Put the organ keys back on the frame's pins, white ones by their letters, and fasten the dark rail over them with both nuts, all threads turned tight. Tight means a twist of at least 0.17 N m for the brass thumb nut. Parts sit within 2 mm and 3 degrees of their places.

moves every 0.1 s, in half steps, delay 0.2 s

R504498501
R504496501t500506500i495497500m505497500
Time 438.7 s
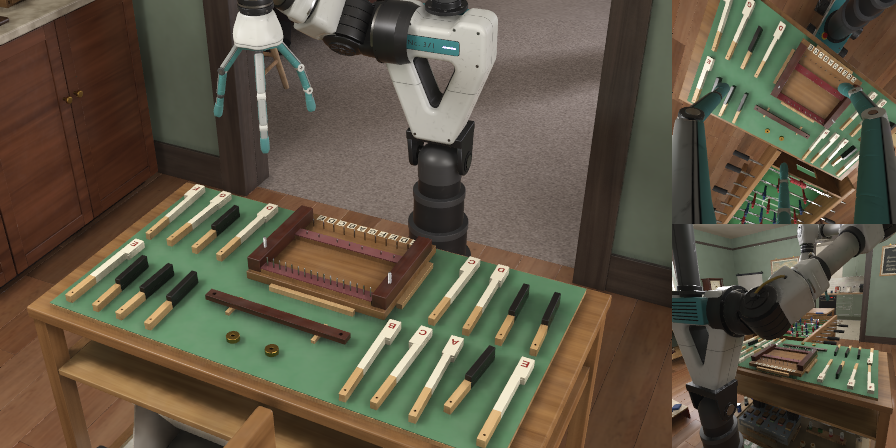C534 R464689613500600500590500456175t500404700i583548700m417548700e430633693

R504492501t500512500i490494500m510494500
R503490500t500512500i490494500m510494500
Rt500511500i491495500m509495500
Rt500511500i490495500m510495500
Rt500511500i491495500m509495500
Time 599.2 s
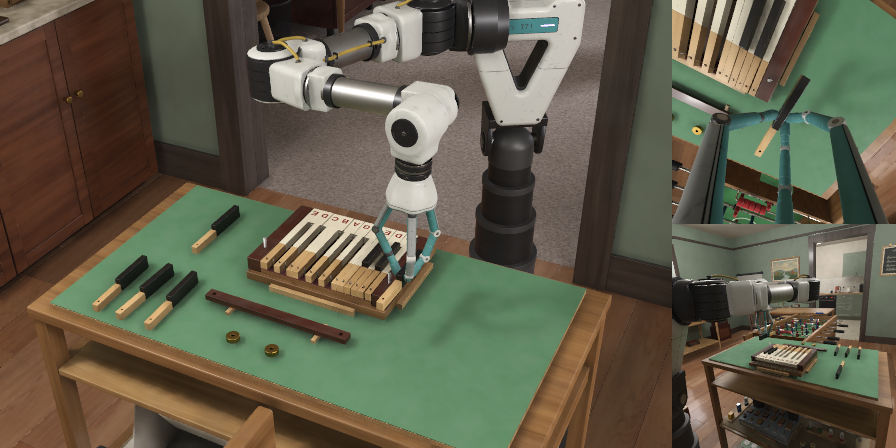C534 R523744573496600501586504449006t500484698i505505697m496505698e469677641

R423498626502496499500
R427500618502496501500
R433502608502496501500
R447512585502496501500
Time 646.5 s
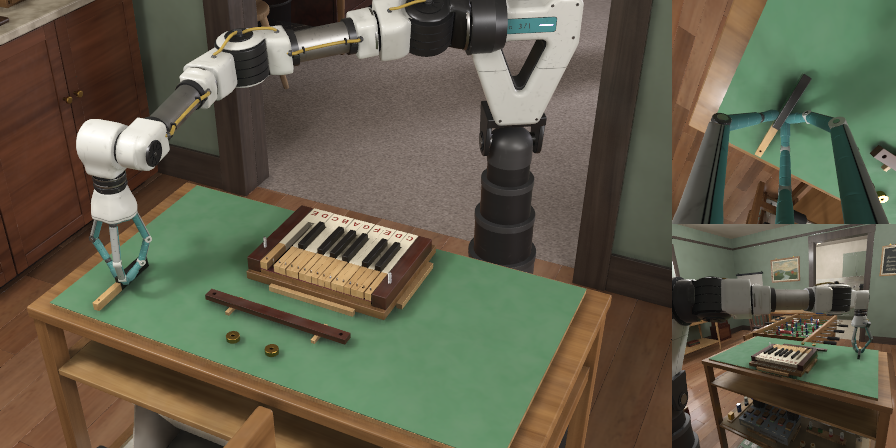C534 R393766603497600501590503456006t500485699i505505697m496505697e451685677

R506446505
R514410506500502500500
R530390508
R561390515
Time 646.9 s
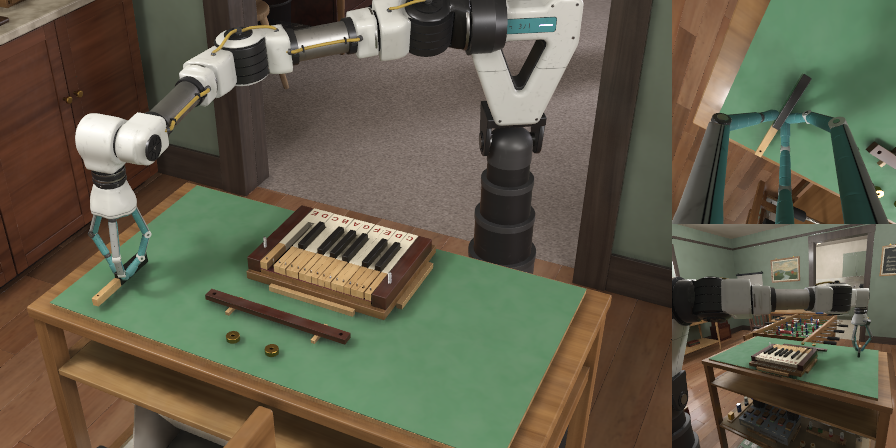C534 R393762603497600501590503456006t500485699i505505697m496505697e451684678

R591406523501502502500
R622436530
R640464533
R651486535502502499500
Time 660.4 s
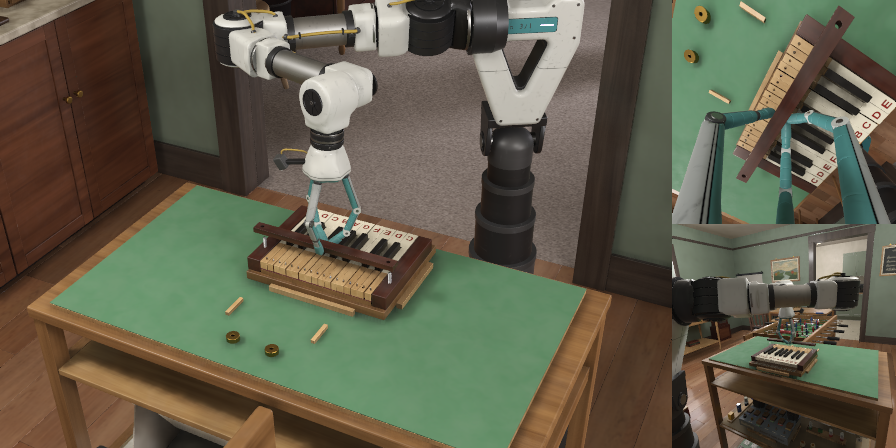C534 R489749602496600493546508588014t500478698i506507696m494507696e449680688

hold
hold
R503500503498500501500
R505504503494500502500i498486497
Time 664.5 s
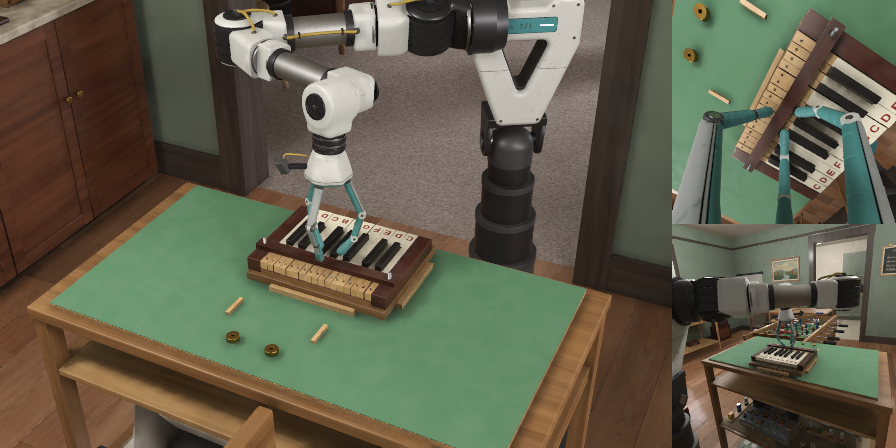C534 R490751602495599490546511588037t500475699i521513699m479513699e449680689

R494482495500498500500t500500501i500499500
R485470484500496500500
R462468464502492499500
R440476441504490499500
R422486421506486498500
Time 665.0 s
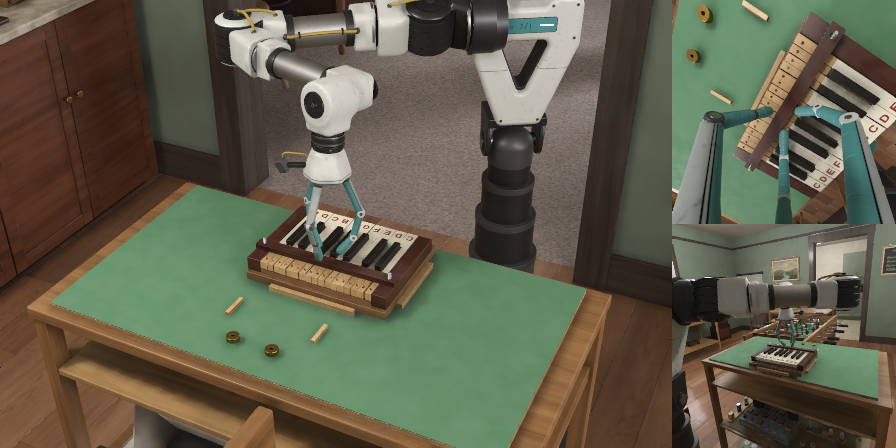C534 R489750601495599490546511588038t500475700i522513700m478513700e449679689

R408492411506486498500
R404494406506484498500e514512431
R402496405506484498500e520510421
R401494403506484500500
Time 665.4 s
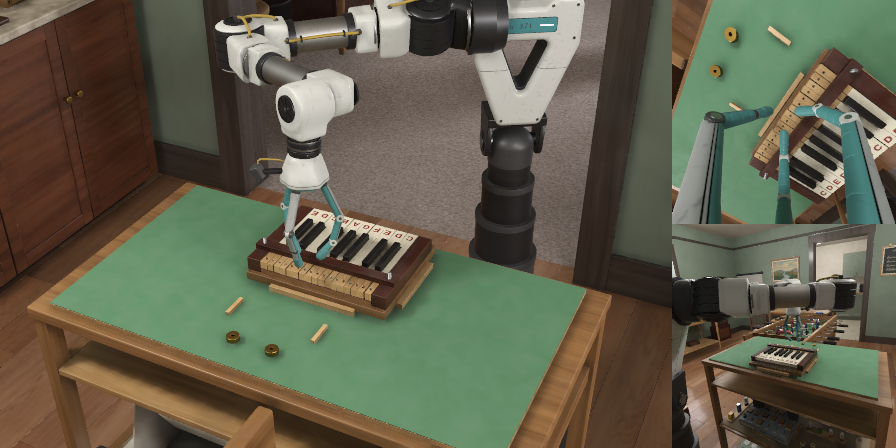C534 R478747590497600492540508591038t500475700i522513700m478513700e450681682

R399496403506484500500
R402504405506484500500
R408516411504484501500
R426538429504486501500
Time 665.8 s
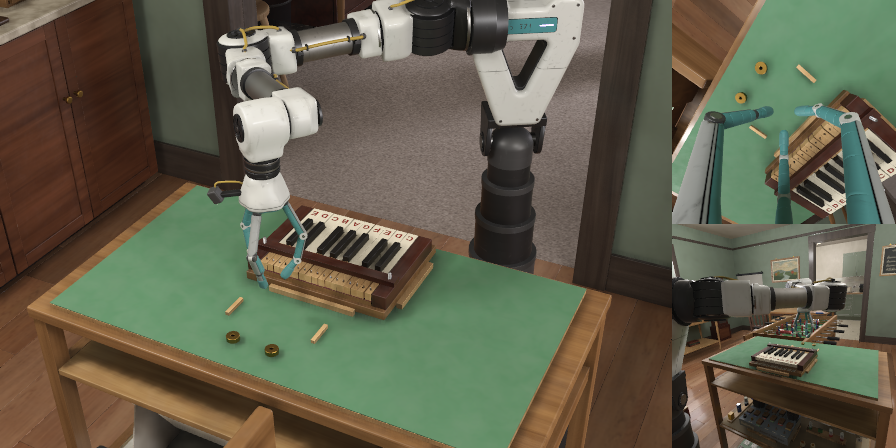C534 R463747575499600496532504595038t500475700i522513700m478513700e454683669

R447556449502488501500
R470564471
R486560488501494502500
R495542497
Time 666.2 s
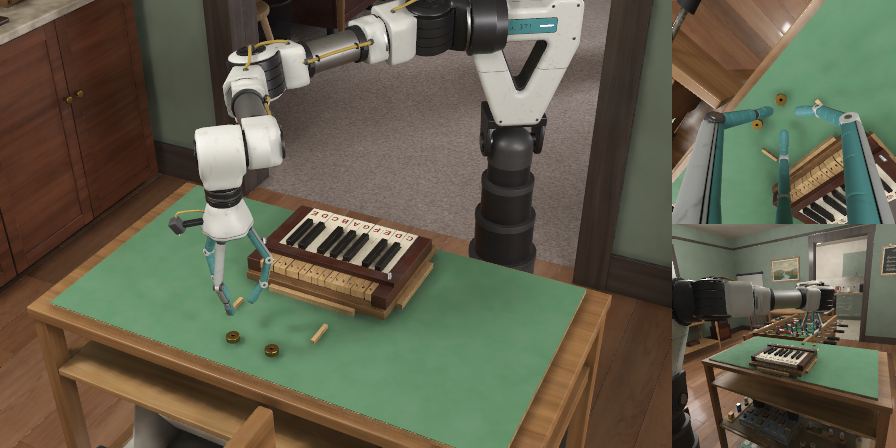C534 R450752563501600500524500597038t500475700i522513700m478513700e460686655

R500524500
hold
R503504503
hold
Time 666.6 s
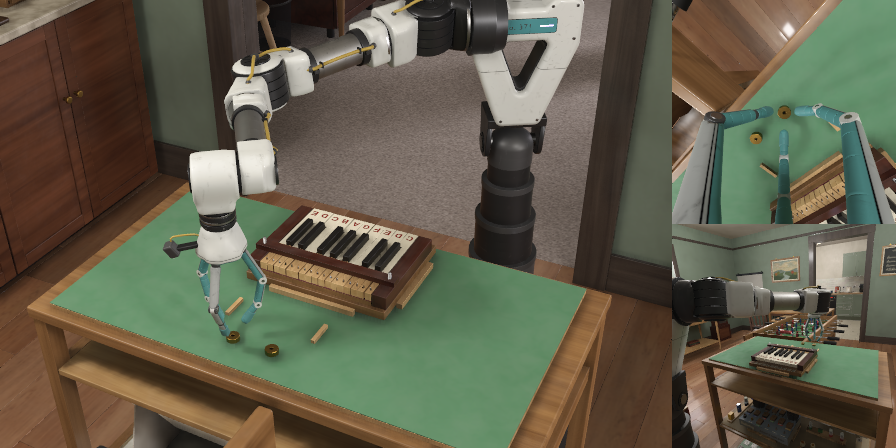C534 R448760561500600500522499598038t500475700i522513700m478513700e462688653

hold
hold
hold
R505514503
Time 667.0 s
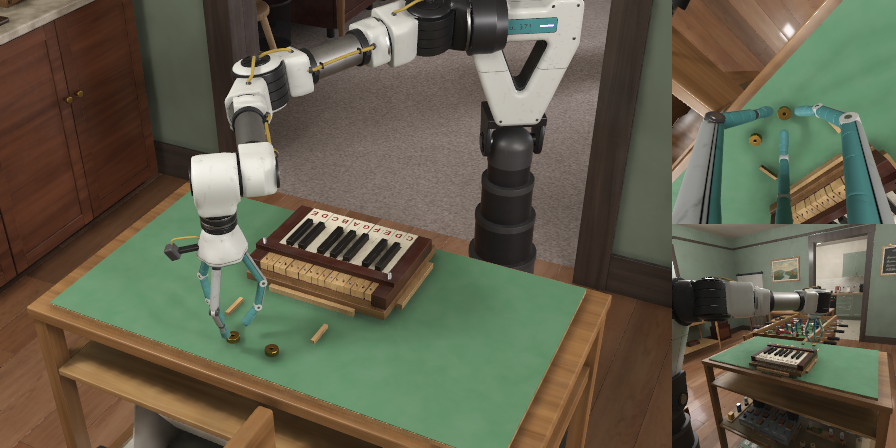C534 R448761561500600500522500598038t500475700i522513700m478513700e462688653

R505532503t500501500i499500500m501499500
R505540503
R503536503t500504500i498499500m502499500
R503524503t500503499i497498499m503499499
R503512503t500508498i491495498m509495498
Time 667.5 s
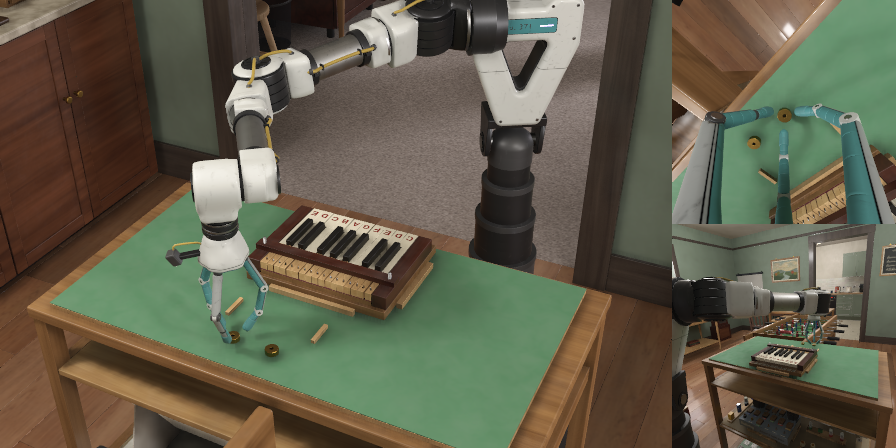C534 R448765561500600500522500598037t500475700i522513700m479512700e462690653

Rt500501500i500499500m501500500
Rt500505499i496497499m505497499
Rt500498501i502501501m498501501
Rt500503501i497499501m502498501
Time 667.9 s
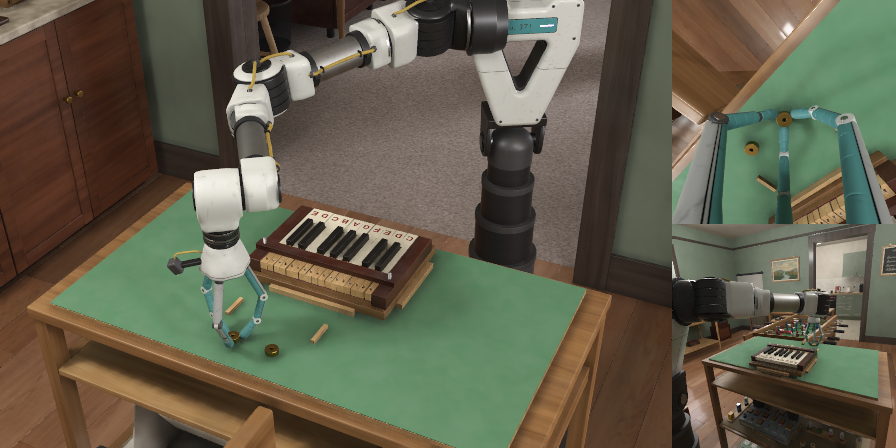C534 R448768561500600500522500598024t500482699i516509698m484509698e462691653

Rt500503501m498501501
Rt500504500i496498500
Rt500503499i496498499m504498499
Rt500507498i491494497m511494497
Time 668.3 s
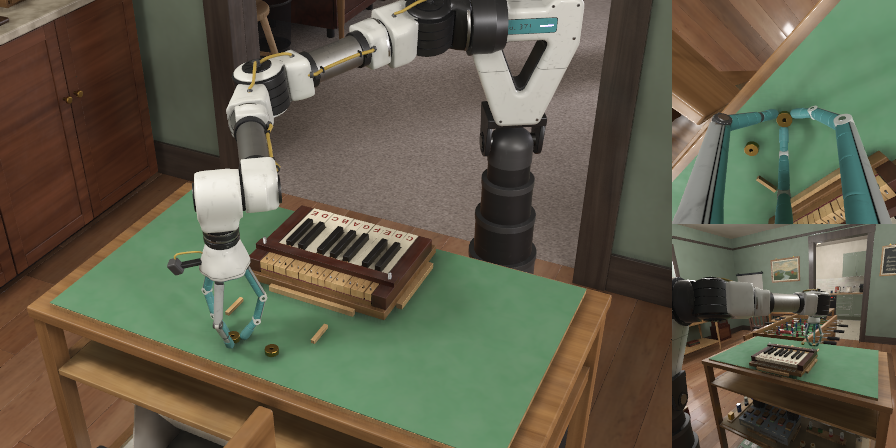C534 R448768561500600500522500598023t500484700i515509700m484509700e462691653

Rt500507497i491493496
Rt500508497i489492496m510494497
Rt500509497i488492495m510494496
Ri488493495
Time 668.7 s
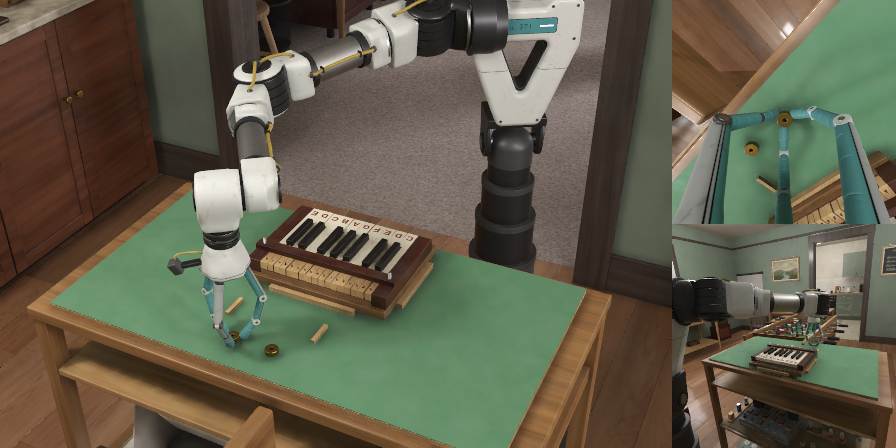C534 R448768561500600500522500598019t500485699i515508699m486508699e462691653

hold
hold
R503474503
R504450505e499482498
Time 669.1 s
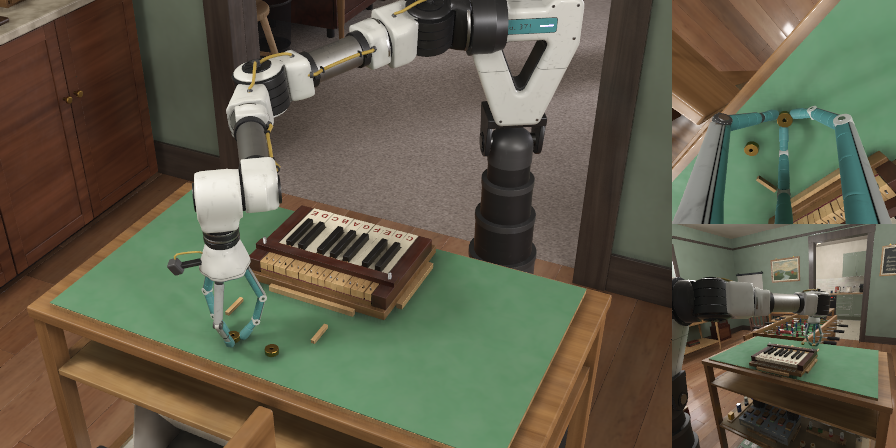C534 R448768561500600500522500598019t500485699i515508699m486508699e462691653

R505416511498496501500e493470504
R507396523500494500500
R513390548500492500500
R517400576500492500500
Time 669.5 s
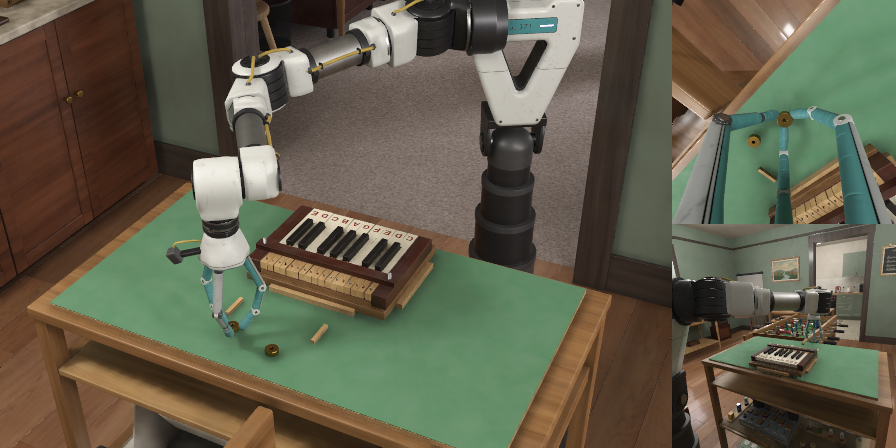C534 R448761561500600500521500598019t500485699i515508699m486508699e461689654

R525428608500490500500t500508497i489492495m511495496
R527456630500490500500t500509497i488491495m512495496
R531480641502490499500t500510496i486490494m513494495
R532492645502490499500t500512496i483489493m514492494
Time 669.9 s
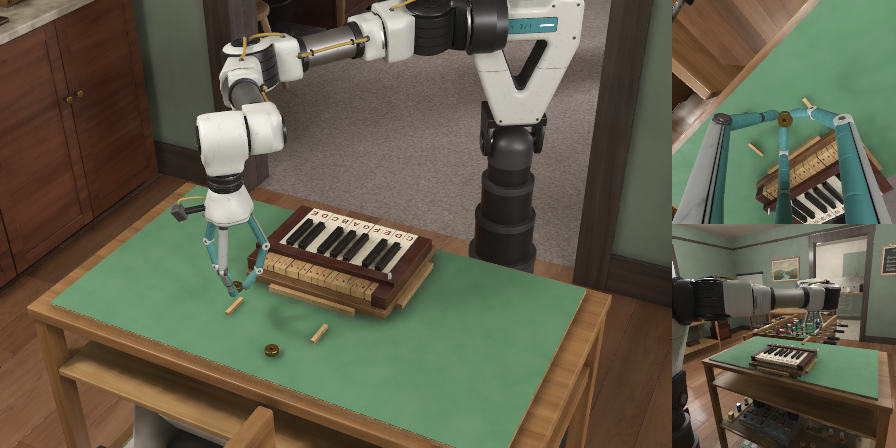C534 R451747573499600499516501599019t500485699i515508699m486508699e456684663

R534496644502490499500i482489493m515491494
R533498643501490498500
R532498632501490498500i483490493
R528498619501492498500e495478606
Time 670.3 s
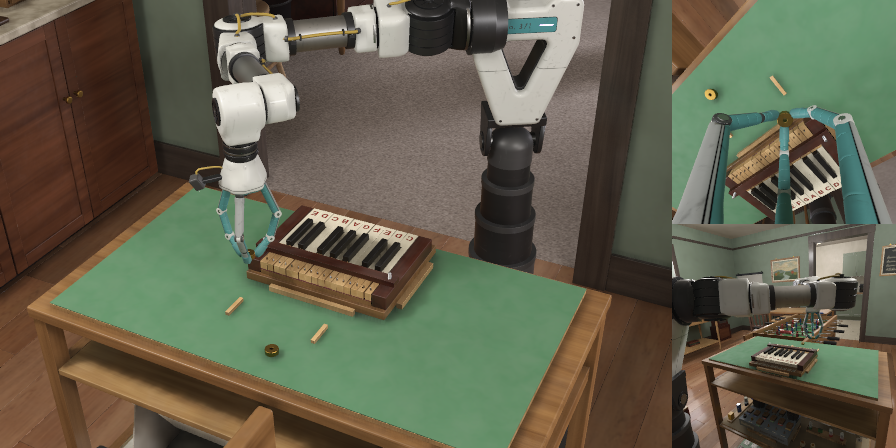C534 R455746594499600499511501599018t500486698i515508699m487508698e450680684

R522502594502494499500
R519508569
R513510542502496499500t501507498i487493495m509495497
R507510523t501507498
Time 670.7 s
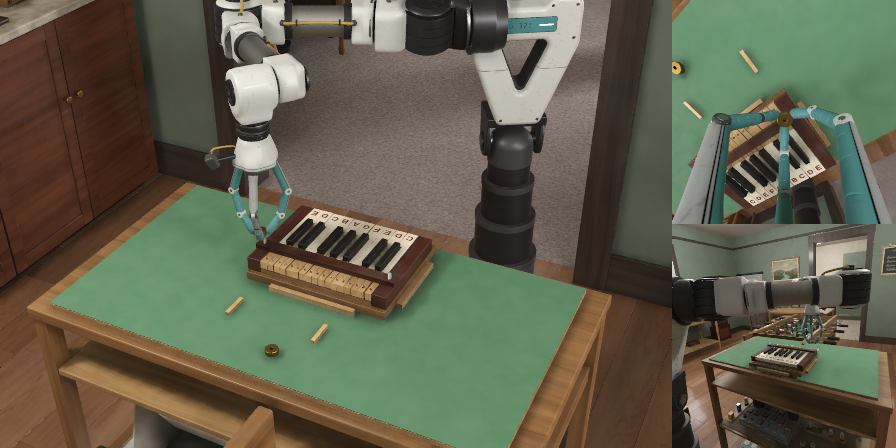C534 R459746612499600499507501600018t500486698i515508699m487508698e448676703

Rt501508498m509494497
Rt501508498i487492495
hold
hold
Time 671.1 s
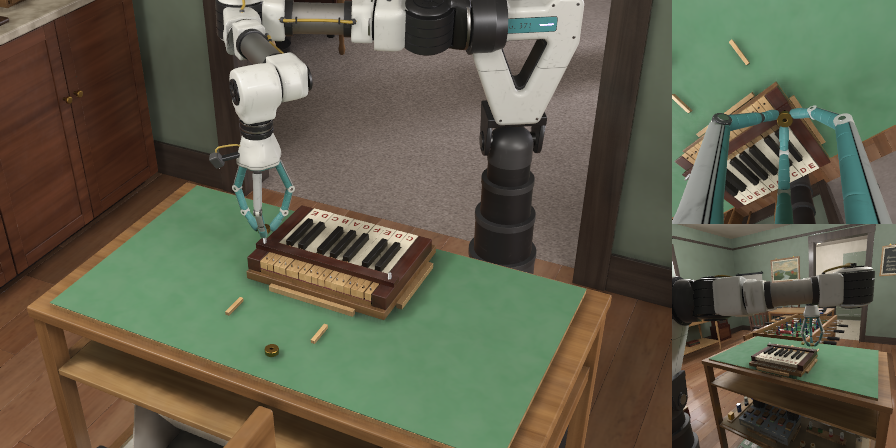C534 R460748616499600500505500600019t500485699i515508699m486508699e449675707

hold
R501502504
R501506504499500498500
R501508504
R501510504
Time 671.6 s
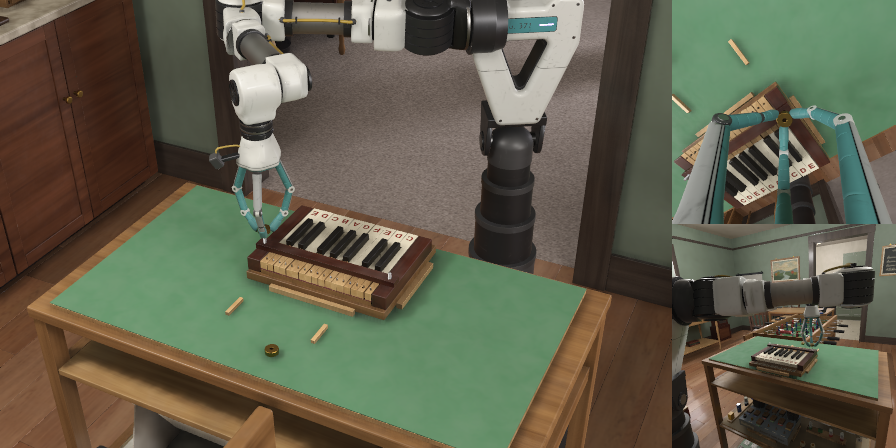C534 R460748616500600500505500600019t500485699i515508699m486508699e449675707

R501510504
R501512504
R502510501
R502510501
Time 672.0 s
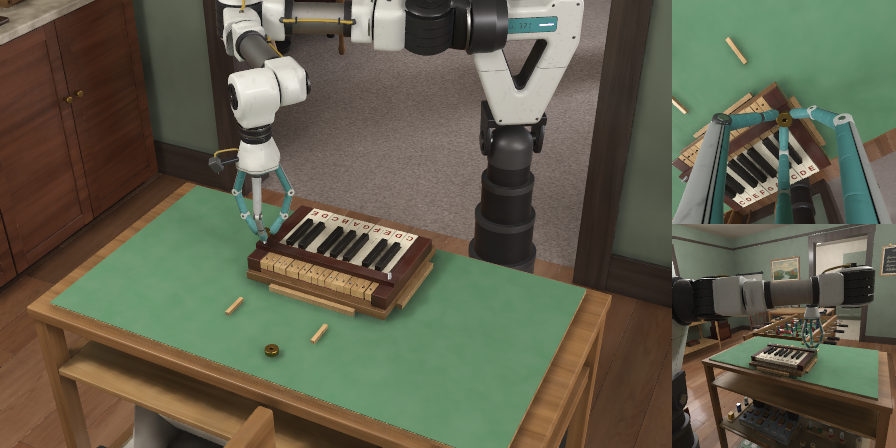C534 R460750616500600500505500600019t500485699i515508699m486508699e449675708

hold
hold
hold
hold
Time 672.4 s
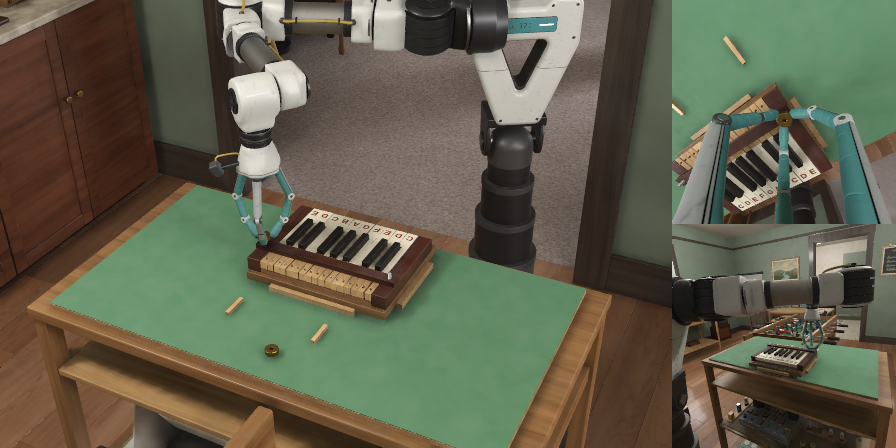C534 R460752616500600500505500600019t500485699i515508699m486508699e449675708

hold
R502496501500524500500t501508497m508496497
R502496501500550500500t501508498i488493496
R501496502500586500500i489493496
R501496502500616500500t501507498m507495498
